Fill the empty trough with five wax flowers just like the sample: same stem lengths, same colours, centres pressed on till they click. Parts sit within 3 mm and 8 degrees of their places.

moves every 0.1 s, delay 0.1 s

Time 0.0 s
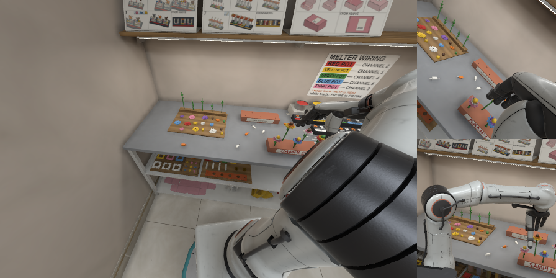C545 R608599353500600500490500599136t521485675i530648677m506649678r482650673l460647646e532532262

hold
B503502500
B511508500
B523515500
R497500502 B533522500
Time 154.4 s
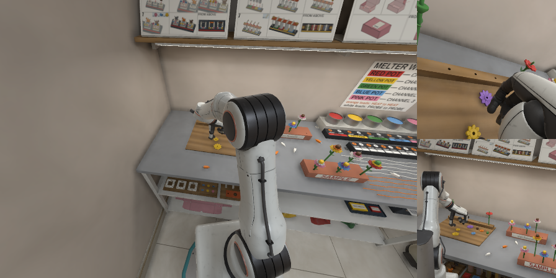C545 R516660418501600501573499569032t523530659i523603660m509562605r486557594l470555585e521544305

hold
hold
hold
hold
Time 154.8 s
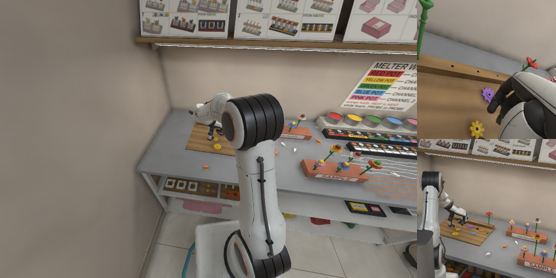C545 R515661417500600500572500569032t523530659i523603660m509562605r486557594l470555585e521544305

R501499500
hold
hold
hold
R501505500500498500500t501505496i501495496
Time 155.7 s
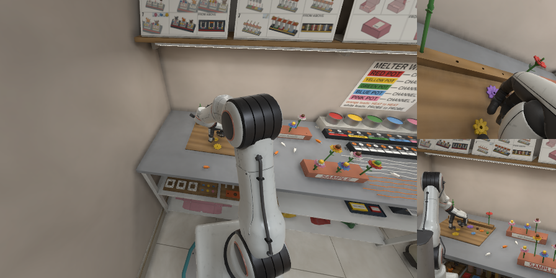C545 R515666417500600500569500572024t523534655i524598656m509562605r486557594l470555585e521545307

R500509499t500497501
R501505499t500501500i500497500m500500499r500500499l500500499
R501501499t500502500i500499500m499500500r499500500l501500500
Rl501500500
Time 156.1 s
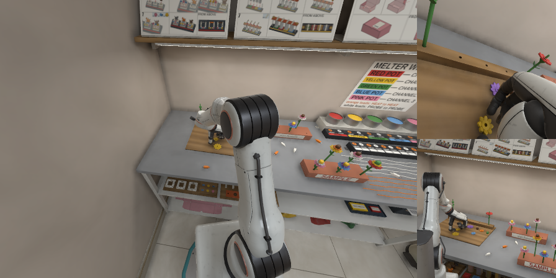C545 R515670418500600500569500573023t523534655i524595656m509562605r486557593l470556584e520546309

Ri500501500m500500501r500500501l500500501
Rt500503500i500497500
Rt501505500i501495500
hold
Rt501504500i501495500
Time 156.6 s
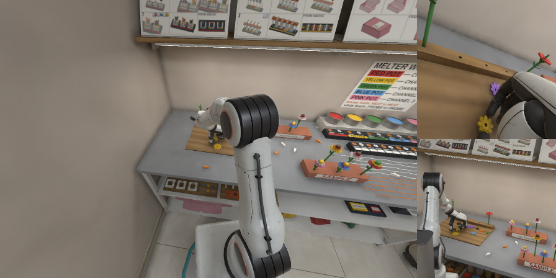C545 R515670417500600500569500573016t524539655i525592656m509562605r486557594l470555585e520546309

Ri500495500
Rt500502500i500495500
Rt500498499i500500499
Rt500501498i500498498m500500498r500500498l501500498
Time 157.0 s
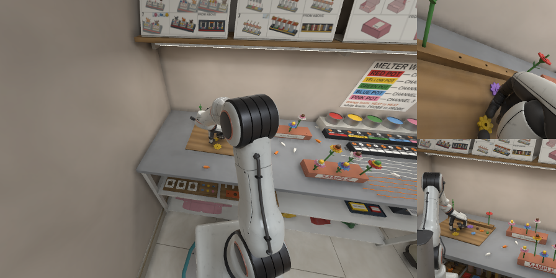C545 R515670418500600500569500573013t524541655i525588657m509562605r486557594l470556585e520546309

Rt500504498i501496498m500499495r500500496l501500496
Rt500504499r500500496
Rt501505499i501495499m500500495r500500496l501501496
Rm500500495r500500496l501501496
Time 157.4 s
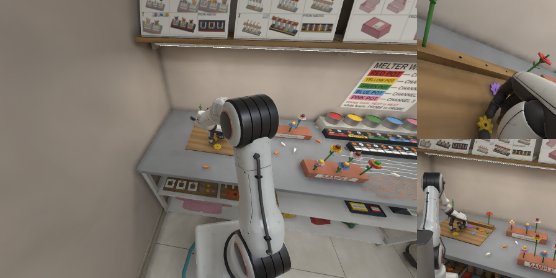C545 R515670418500600500569500573011t524542654i525587656m509561601r486557590l470556581e520546309

Rr500500496
Rt500505499i500495499m500500496r500501496l500501497
Rm500500496r500501496l500501497
R501498500
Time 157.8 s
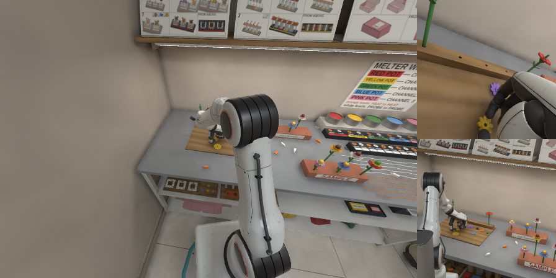C545 R515669418500600500569500573011t525542654i525587656m509561595r486557586l470557577e520546309

R502488500t500506498i501495498m500500496r499501496l500501497
R505477501
R513471506500499500500m500501497r499501497l500501497
R523472512500498500500m500502498r500502498l500501498
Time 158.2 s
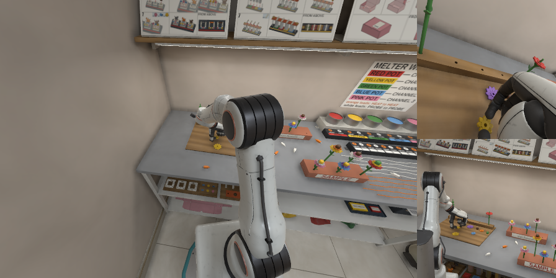C545 R517663418500600501569499573011t524542655i525587657m509561591r486558581l469558574e521545307

R532473518500497500500
R537473520500497501500
R538470521500497500500r499502499
R538469520501497500500
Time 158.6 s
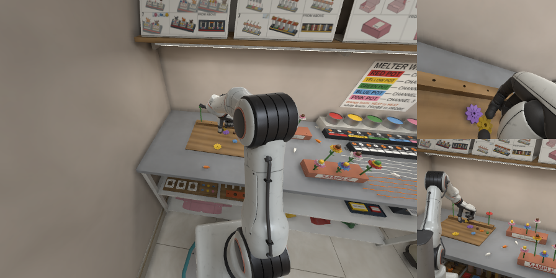C545 R531652426500600500565500576012t524542655i525587657m509563589r486560580l469559572e527543305

R538469520501497500500
R539471521501497500500
R538473521501497499500
R539474520501497499500
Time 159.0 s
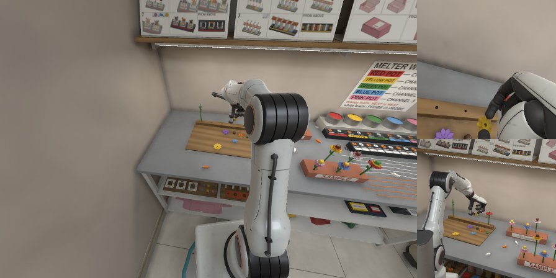C545 R547639435499600500561501579012t524542655i525587657m509563589r485561579l469559572e532544307

R539474520501497500500
R537477519501497500500
R529483514
R519489509501499500500
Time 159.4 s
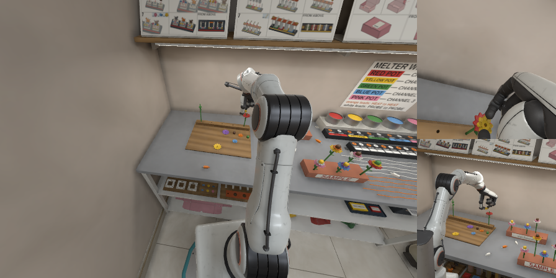C545 R563629443500600500558501582012t524542655i525587657m509563589r485561579l469559572e538547312

R511494505
R507496503
hold
R501498500
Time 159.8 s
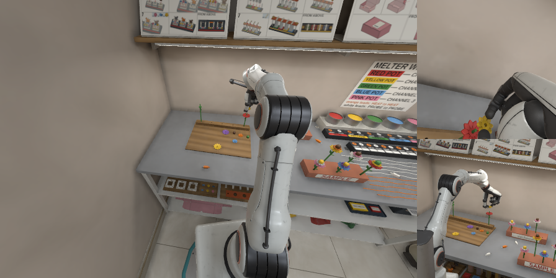C545 R568627446499600500557500582012t524542655i525587657m509563589r485561579l469559572e540548314

hold
hold
R500499499500499499500
hold
R500498499500500500500
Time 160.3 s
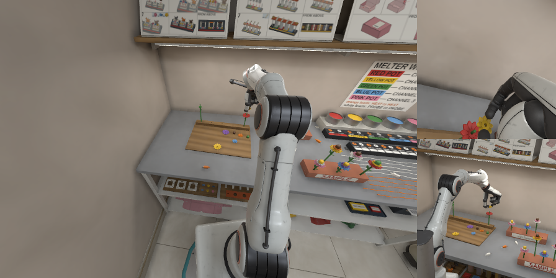C545 R568627446500600500556500583012t524542655i525587657m509563589r485561579l469559572e540548314

hold
R500500499
R499508499
R498515498
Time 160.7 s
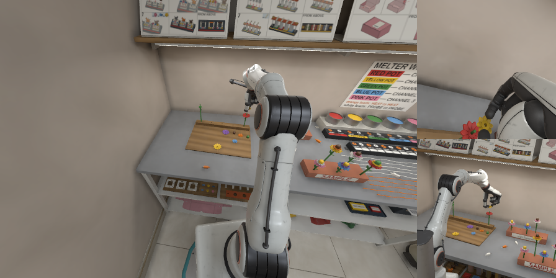C545 R568627446500600500557500582012t524542655i525587657m509563589r485561579l469559572e540548314

R499517499
R500514499
R500510499
R500507499
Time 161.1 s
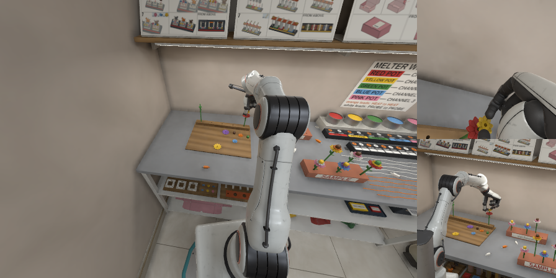C545 R568635446500600500557500582012t524542655i525587657m509563589r485561579l469559572e540549315

R500504499
hold
R500499499
hold
Rt502505498m500501500
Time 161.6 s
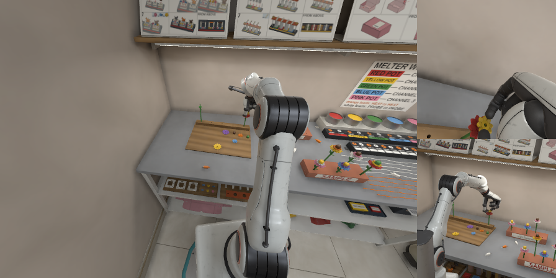C545 R568636446500600500557500582012t524542655i525587657m509563589r485561579l469559572e540549315

hold
R500501499
R500505499
R500506499
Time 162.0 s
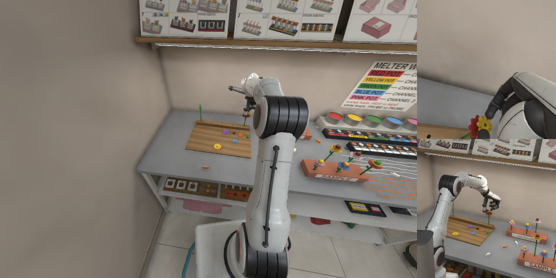C545 R568637446500600500557500582012t525542655i525586657m509564589r485561579l469559572e540550316

hold
hold
hold
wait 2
Rt500504499i501496498
